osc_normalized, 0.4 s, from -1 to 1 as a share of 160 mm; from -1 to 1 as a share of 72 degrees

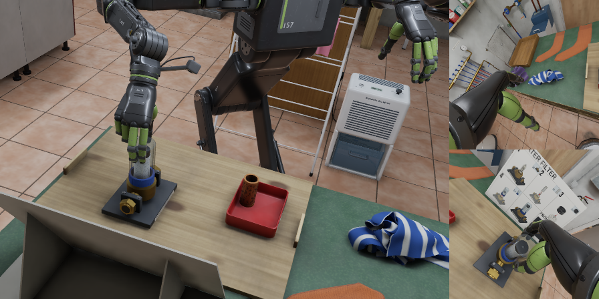R 395 -578 165, 2 2 -100, 84 -54 1, 63, tips 15 8 124, 24 85 125, 7 85 126, -10 40 66, -21 39 59. L 504 -12 364, 0 0 -100, -100 0 0, 96, tips 15 12 123, 21 -106 124, 4 -106 125, -13 -107 122, -28 -104 102. Base. Camera 1204 -847 777, -71 41 -57, 42 90 12

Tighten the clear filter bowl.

[-0.007, -0.013, 0.003, -0.011, -0.005, 0.474, -0.30, 0.000, 0.000, 0.000, 0.000, 0.000, 0.000, 0.000, 0.000, 0.000, 0.000, 0.000, 0.000, 0.000, 0.000, 0.000, 0.000, 0.000, 0.000, 0.000, 0.000, 0.000, -1.00, 0.000, 0.000, 0.000, 0.000, 0.000, 0.000, 0.000, 0.000, 0.000, 0.000, 0.000, 0.000, 0.000, 0.000, 0.000, 0.000, 0.000, 0.000]
